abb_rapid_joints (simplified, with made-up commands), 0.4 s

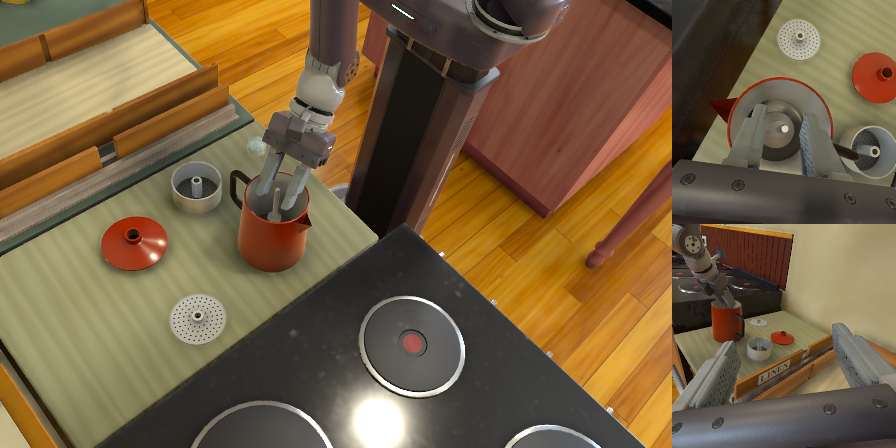R joints 88 70 6 111 -132 -82 156, 233 -351 283, 71 70 -7, 68 -66 33, 94. L joints -29 37 51 98 -141 40 7, 407 98 150, 54 16 -82, 28 -96 -1, 36. Torso joints 889. Base. Camera 835 505 930, -48 -32 -81, -71 69 15
T_ROB_R: MoveAbsJ [87.6,69.9,5.7,110.7,-131.5,-81.8,155.9], v10, fine, tool0;
T_ROB_R: g_MoveTo 94.0;
T_ROB_L: MoveAbsJ [-29.1,37.4,51.4,98.1,-140.6,39.5,7.2], v10, fine, tool0;
T_ROB_L: g_MoveTo 35.9;
Set_torso [889.0];
Set_base [0.0,0.0,0.0];

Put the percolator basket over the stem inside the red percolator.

T_ROB_L: MoveAbsJ [-29.4,32.8,50.0,102.0,-138.7,38.0,5.2], v60, fine, tool0;
